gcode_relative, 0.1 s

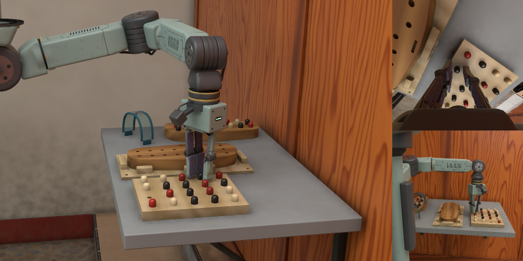R 678 -318 42, 0 0 -100, 58 -81 0, 24. Camera 483 -1427 465, 15 95 -29, 99 -15 3

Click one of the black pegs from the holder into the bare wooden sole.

G91 G1 X0.0 Y0.0 Z0.0 A0.0 B0.0 C0.0 S0.0
